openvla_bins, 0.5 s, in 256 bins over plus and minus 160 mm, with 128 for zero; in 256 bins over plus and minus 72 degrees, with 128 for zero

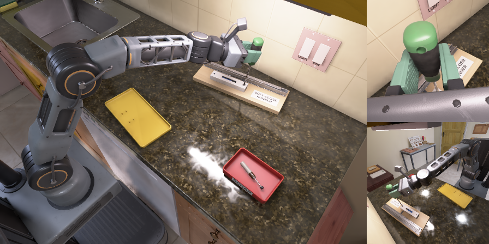R 217 -217 776, 95 -1 33, 21 79 -57, 29. Base. Camera 686, -3 -59 -80

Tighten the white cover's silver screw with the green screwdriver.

127 129 127 130 156 167 0 128 128 128
